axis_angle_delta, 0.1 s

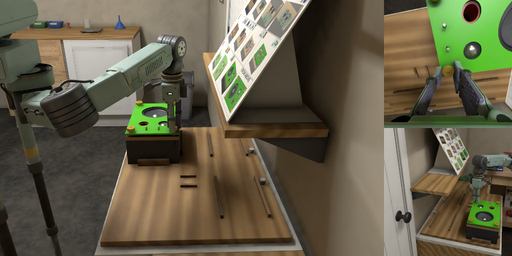R 641 11 154, 0 0 -100, 15 99 0, 24. Base. Camera 680 -913 590, 2 90 -44, 100 -2 0

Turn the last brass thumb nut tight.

position: 0.0 0.0 0.0; rotation: -0.01 0.00 -1.00 26.6; gripper: 0.0
base: 0.0 0.0 0.0
